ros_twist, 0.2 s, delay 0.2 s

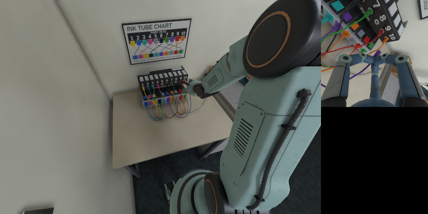R 546 -136 1052, 76 -11 -64, 19 -90 38, 1, tips 0 -9 133, 5 3 131, -8 6 133. Base. Head -14 52. Camera 42 191 1556, 60 -15 -78, -25 -97 0

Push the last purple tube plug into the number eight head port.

twist: {linear: {x: 0.116, y: 0.064, z: -0.050}, angular: {x: 0.01, y: -0.03, z: 0.16}}
gripper: {position: 0.000}
thumb: {thumb_x: 0.000, thumb_y: 0.000, thumb_z: 0.000}
index: {index_x: 0.000, index_y: 0.000, index_z: 0.000}
middle: {middle_x: 0.000, middle_y: 0.000, middle_z: 0.000}
cmd_vel: {linear: {x: 0.000, y: 0.000}, angular: {z: 0.00}}
head: {pan: 0.00, tilt: 0.00}
